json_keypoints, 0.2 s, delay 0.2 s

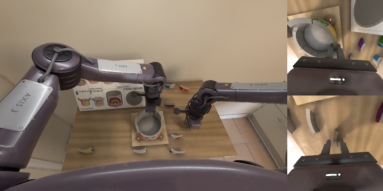R 362 -273 46, -1 -3 -100, 100 -8 -1, 30. L 441 -73 94, 0 0 -100, 97 -24 0, 10. Base. Camera 128 -8 700, 57 -4 -82, -8 -100 0
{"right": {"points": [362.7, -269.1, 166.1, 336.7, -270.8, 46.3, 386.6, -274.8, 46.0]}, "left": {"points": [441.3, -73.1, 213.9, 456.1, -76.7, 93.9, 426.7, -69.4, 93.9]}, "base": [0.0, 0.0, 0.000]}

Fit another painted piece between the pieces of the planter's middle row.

{"right": {"points": [361.5, -269.5, 143.5, 351.1, -272.4, 23.6, 371.1, -273.9, 23.6]}, "left": {"points": [441.5, -73.0, 212.0, 465.9, -79.0, 92.0, 417.1, -66.8, 92.0]}}
